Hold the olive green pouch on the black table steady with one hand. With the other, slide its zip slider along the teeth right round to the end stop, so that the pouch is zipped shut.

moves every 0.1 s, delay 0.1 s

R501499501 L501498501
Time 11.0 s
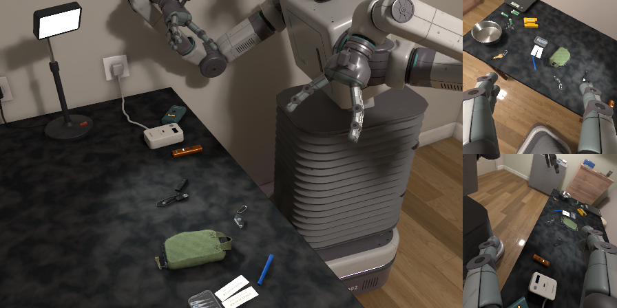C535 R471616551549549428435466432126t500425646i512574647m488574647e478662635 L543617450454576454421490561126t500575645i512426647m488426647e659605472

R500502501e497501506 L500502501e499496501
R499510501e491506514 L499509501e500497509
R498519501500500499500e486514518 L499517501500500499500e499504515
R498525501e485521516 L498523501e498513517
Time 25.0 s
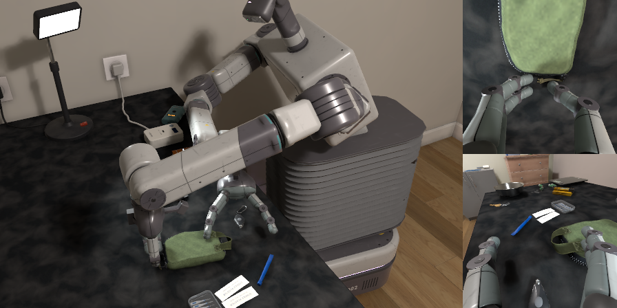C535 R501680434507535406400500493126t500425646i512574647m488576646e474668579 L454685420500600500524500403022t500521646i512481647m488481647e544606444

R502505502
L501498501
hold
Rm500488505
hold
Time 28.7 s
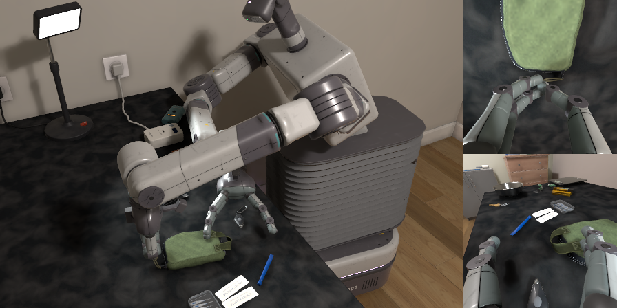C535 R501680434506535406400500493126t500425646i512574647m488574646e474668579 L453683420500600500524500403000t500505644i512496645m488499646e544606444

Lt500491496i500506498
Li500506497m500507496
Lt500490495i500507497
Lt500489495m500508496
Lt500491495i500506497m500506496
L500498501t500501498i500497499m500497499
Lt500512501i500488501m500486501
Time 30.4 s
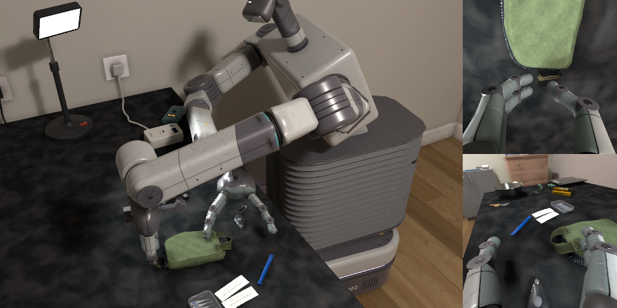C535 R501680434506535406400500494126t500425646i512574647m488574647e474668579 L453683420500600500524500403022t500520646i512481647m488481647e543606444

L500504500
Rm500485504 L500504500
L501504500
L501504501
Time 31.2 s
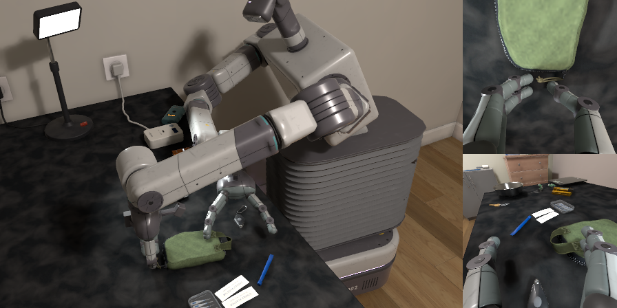C535 R501680434506535406400500493126t500425646i512574647m488574646e474668579 L452686419500600500524500403022t500520645i512481646m488481647e542607444

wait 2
Rm500486505
Lt500496500i500504500m500504500
L501500501t500495500i500505500m500505500
Lt500495500m500505500
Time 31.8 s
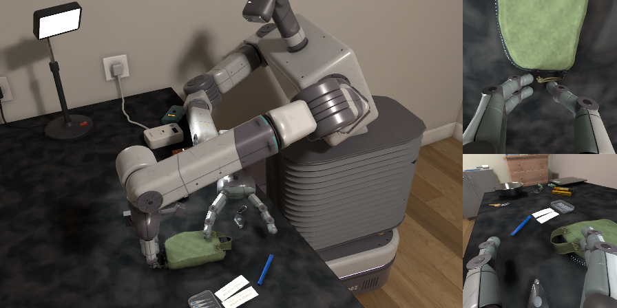C535 R501680434506535406400500493126t500425646i512574647m488574646e474668579 L452686419500600500524500403019t500518645i512482647m488482647e543607444

Lt500495500i500505500m500505500
Lt500495500i500505500m500505500
Lt500495500i500505500m500505500
Lt500495500i500505500m500505500
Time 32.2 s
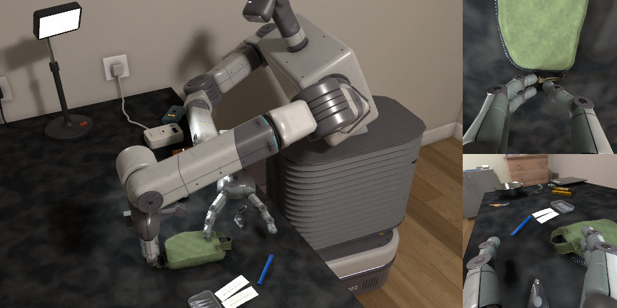C535 R501680434506535406400500493126t500425646i512574647m488574646e474668579 L452686419500600500524500403007t500512645i512488647m488488647e543607444

Lt500495500i500505500m500505500
Lt500499500i500501500m500505500
Lm500505500
Lt500501499i500500499m500505500
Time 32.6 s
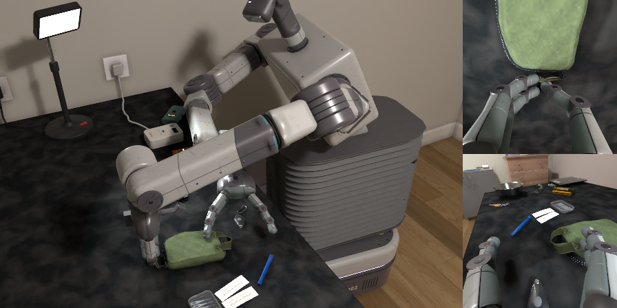C535 R501680434506535406400500493126t500425646i512574647m488574646e474668579 L452686419500600500524500403001t500510646i512490647m488493647e543607444

Lm500506500
Lt500492497i500506498m500505498
Lt500482491i500514494m500511493
L501500500t500474485i500521490m500516489
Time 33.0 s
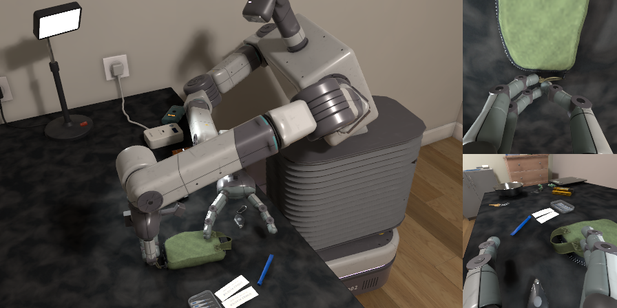C535 R501680434506535406400500493126t500425646i512574647m488574647e474668579 L452686419500600500524500403000t500509645i512490646m488499646e542607444

Lt500476485
Lt500481490i500518492m500511494
Lt500486493i500514494m500508496
L501498501t500490496i500510496m500505498
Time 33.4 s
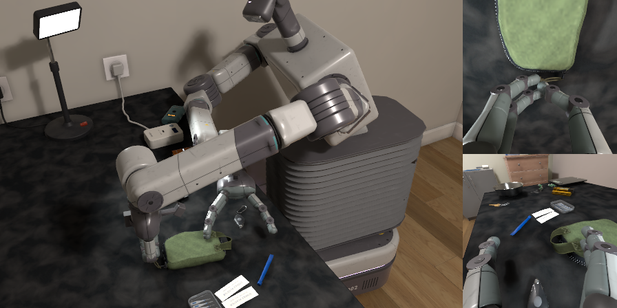C535 R501680434506535406400500493126t500425646i512574647m488574647e474668579 L452686419500600500524500403000t500505643i512492646m488501644e542607444

L500496501t500494497i500507497m500502499
Rm500485505 L500494501t500498499i500504498m500499500
L500493501t500498499i500504499
L501494501
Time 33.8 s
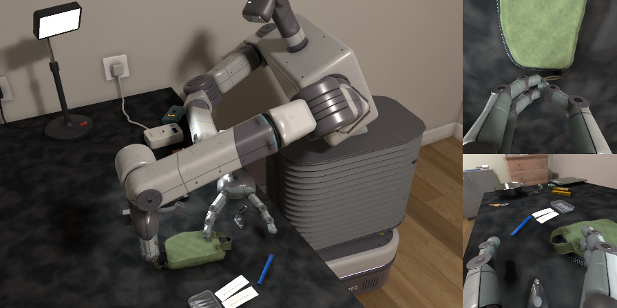C535 R501680434506535406400500493126t500425646i512574647m488574647e474668579 L452684419500600500524500403000t500506644i512494645m488499645e542607444

L501497501t500497499i500503499m500502499
Lt500496498m500503499
Lt500495498i500504499
Lt500494497i500504498m500504498
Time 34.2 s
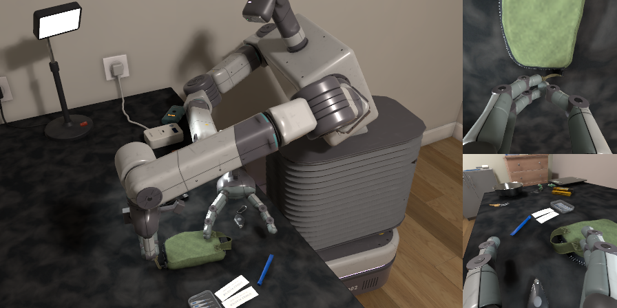C535 R501680434506535406400500494126t500425646i512574647m488574647e474668579 L452684419500600500524500403000t500506644i512495645m488499645e543606444

Lt500493497
Li500505498m500505498
Lt500492496i500505498m500505498
Lt500491495i500506497m500506497
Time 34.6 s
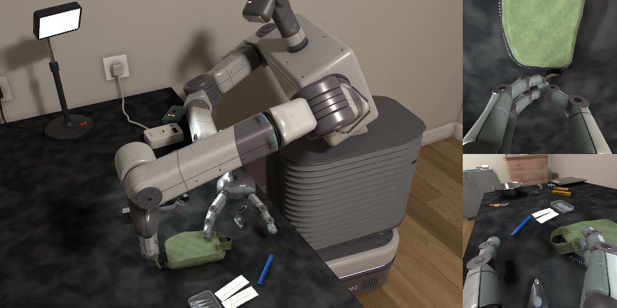C535 R501680434506535406400500494126t500425646i512574647m488574647e474668579 L452684419500600500524500403000t500505644i512495645m488499645e543606444

hold
Lm500506497
Lt500491496i500506498
hold
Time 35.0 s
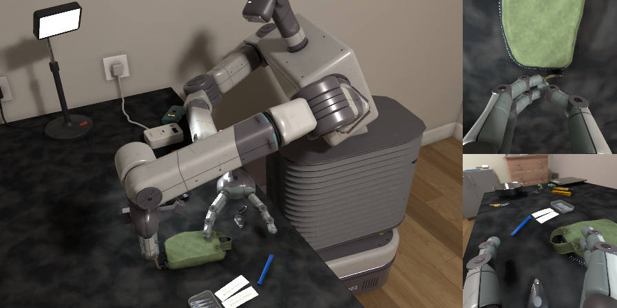C535 R501680434506535406400500494126t500425646i512574647m488574647e474668579 L452684419500600500524500403000t500505644i512496644m488499645e543606444

Rm500486504
Lt500491495
Lt500490495i500506497m500507497
Lt500491495m500506497
Lt500498497i500499499m500498499
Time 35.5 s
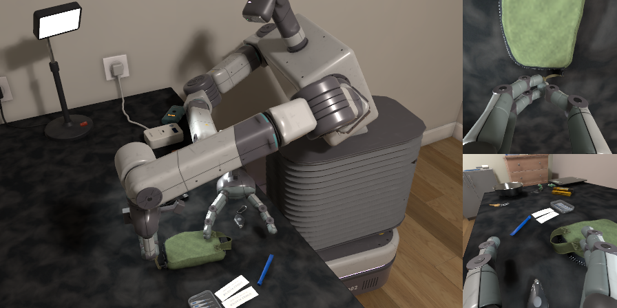C535 R501680434506535406400500493126t500425646i512574647m488574646e474668579 L452684419500600500524500403000t500505644i512496645m488499645e543606444

Lt500511500i500488501m500486501
Lt500518502i500482502m500484501
Lt500518502i500482502m500483502
Li500489501m500487501
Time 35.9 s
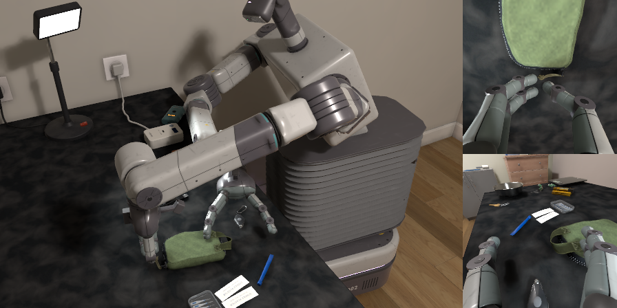C535 R501680434506535406400500493126t500425646i512574647m488574646e474668579 L452684419500600500524500403014t500517645i512484646m488487645e543606444

Lm500492501
Li500499500
L501497500
L501492500
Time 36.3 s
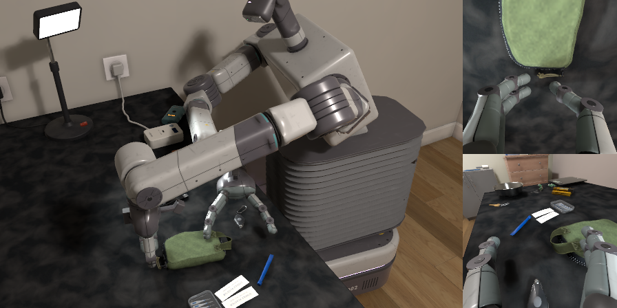C535 R501680434506535406400500493126t500425646i512574647m488574646e474668579 L452684419500600500524500403030t500524645i512477646m488478647e543606444

Rm500487505 L501488501501501500500
hold
L500496501
Rm500486505
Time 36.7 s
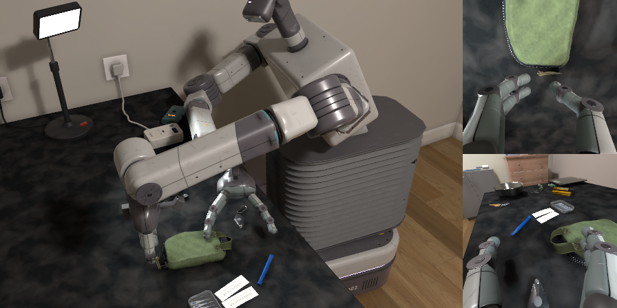C535 R501680434506535406400500493126t500425646i512574647m488575647e474668579 L452681419500600501523501403030t500524645i512477646m488478647e543606445

hold
Li500499500m500499500
Lt500508504i500492503m500491503
Lt500524505i500477504m500474504
Lt500539503i500459502m500463502
Rm500486504 Lt500542497i500458498m500463498
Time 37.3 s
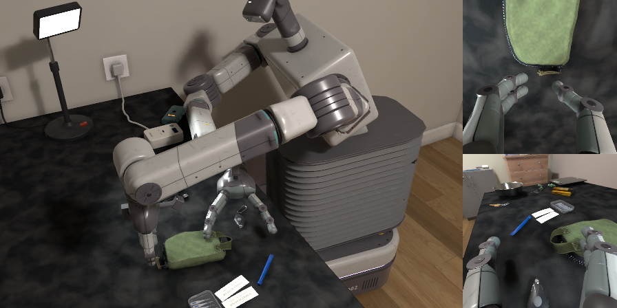C535 R501680434506535406400500494126t500425646i512574647m488574647e474668580 L452681419500600501523501403047t500533649i512469649m488468650e543606445

Lt500528496i500470496m500470496
Lt500515496
Lt500506498i500495498
Lm500498499
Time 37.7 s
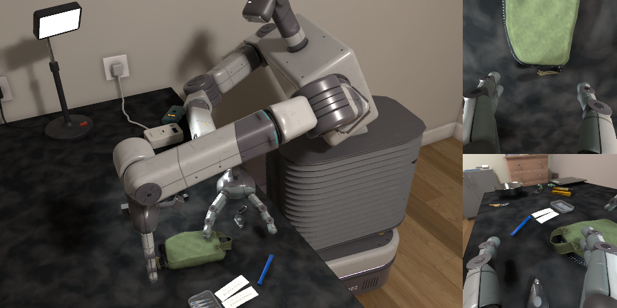C535 R501680434506535406400500493126t500425646i512574647m488574647e474668579 L452681419500600501523501403126t500573647i512428648m488428648e543606445

Lt500498499i500503499m500503499
Lt500491500i500509500m500509500
L501499501t500488500i500511500m500511500
Lt500489500i500511500m500511500
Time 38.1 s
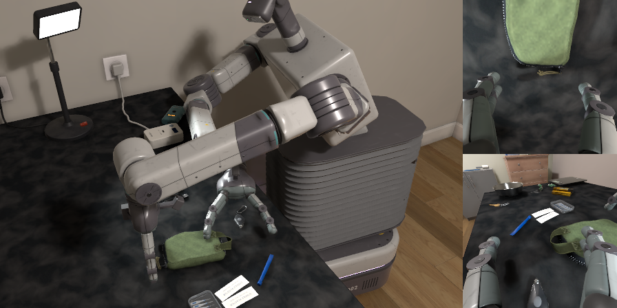C535 R501680434506535406400500493126t500425646i512574647m488574647e474668579 L452681419500600501523501403124t500571646i512431647m488430647e543606445

Lt500492499i500511499m500510499
Lt500494499i500511499m500510499
Lt500495500i500511500m500511500
Lt500494500i500513498m500512499
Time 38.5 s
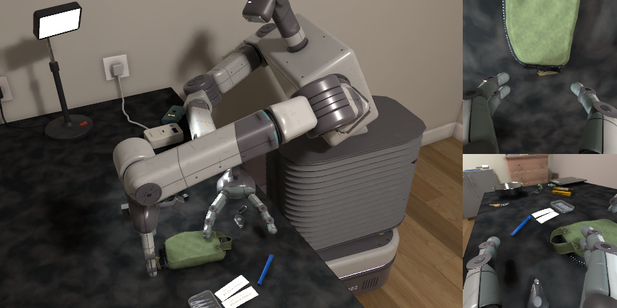C535 R501680434506535406400500493126t500425646i512574647m488574647e474668579 L452681419500600501523501403097t500559645i512445646m488444647e543606445

Lt500493500i500513494m500512495
Lt500492500i500513489m500512491
Rm500487504 Lt500491500i500513486m500513485
Lt500491497i500511490m500512489
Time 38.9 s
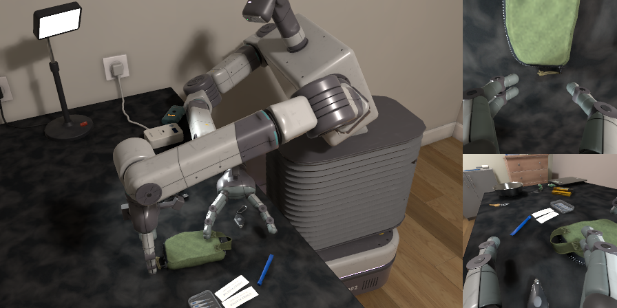C535 R501680434506535406400500493126t500425646i512574647m488574647e474668579 L452681419500600501523501403074t500552645i512462641m488460642e543606445

Lt500491493i500510495m500511493
Lt500491489i500509498m500510498
Lt500488486i500506499m500506499
Lt500489490i500506499m500506499
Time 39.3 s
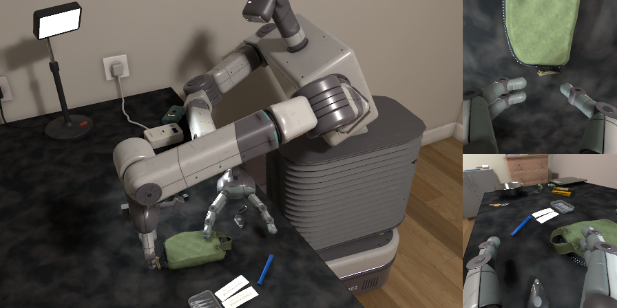C535 R501680434506535406400500493126t500425646i512574647m488574646e474668579 L452681419500600501523501403048t500540639i512474631m488474631e543606445

Lt500491495i500504500m500505500
Lt500494499
Rm500487505 Lt500495500
Lt500493500i500501500
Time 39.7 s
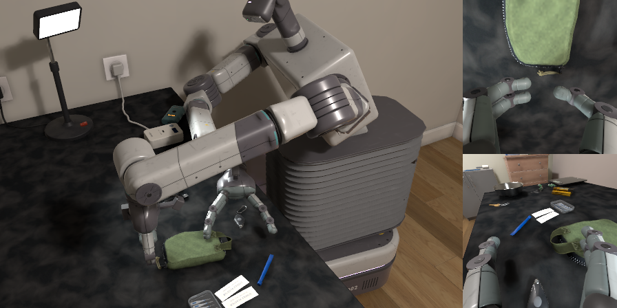C535 R501680434506535406400500493126t500425646i512574647m488574646e474668579 L452681419500600501523501403031t500528629i512480631m488480631e543606445

Lt500497499m500501499
Lt500494498i500504498m500504498
Lt500499500i500501500m500501500
Lt500498499i500502499m500502499
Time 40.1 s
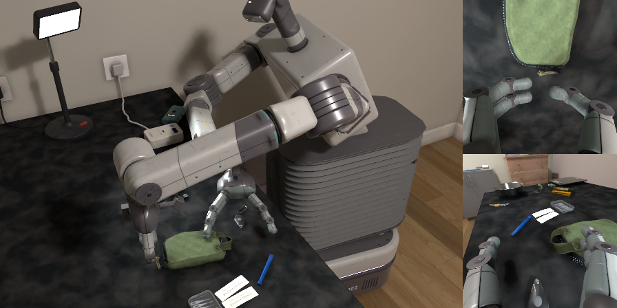C535 R501680434506535406400500493126t500425646i512574647m488574647e474668580 L452681419500600501523501403023t500522629i512481630m488482630e543606445

Rm500486504 L502499501t500500501i500498501m500498501
hold
Lt500500501
L501499501
L501499501499499500500
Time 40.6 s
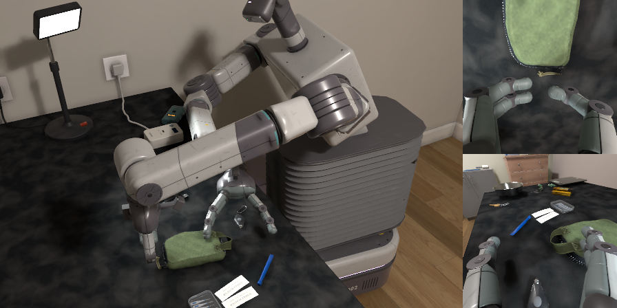C535 R501680434506535406400500493126t500425646i512574647m488574647e474668579 L452681419500600501523501403022t500521629i512481630m488481630e543606445

Rm500487504
L501499501
L502499501
hold
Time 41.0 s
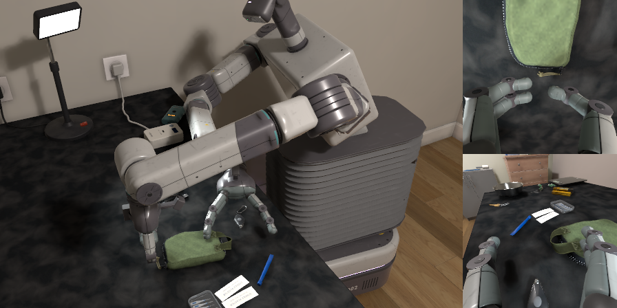C535 R501680434506535406400500493126t500425646i512574647m488574646e474668579 L453681419500600500524500403022t500520629i512481630m488481631e543605445

hold
L501499501
hold
L502499501
hold
L501499501
L501500501
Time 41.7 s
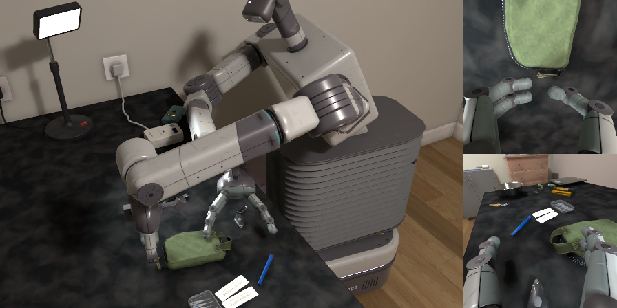C535 R501680434506535406400500493126t500425646i512574647m488574646e474668579 L453681419500600500524500403022t500520629i512481630m488481631e544605445

hold
hold
Rm500487505
L502499501
hold
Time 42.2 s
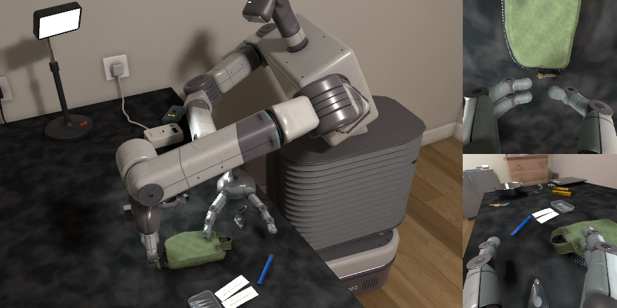C535 R501680434506535406400500493126t500425646i512574647m488574646e474668579 L453682419500600500524500403022t500520629i512481630m488481631e544605445

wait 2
L501499501
Rm500486504
L501499501
L501499501
L502499501
hold
L501499501
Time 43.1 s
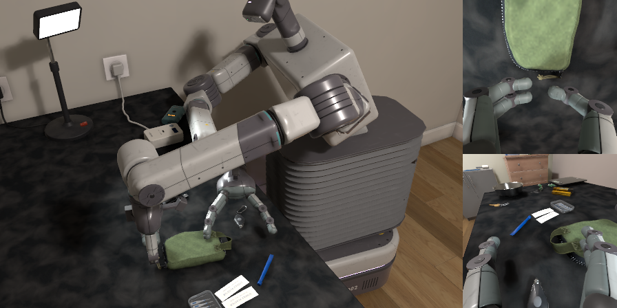C535 R501680434506535406400500493126t500425646i512574647m488574647e474668579 L454682420500600500524500403022t500520629i512481630m488481631e544605444

L501499501
hold
Rm500487504
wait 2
L501499501
L501501501500502501500
L501503501500505501500
L501504502500506500500
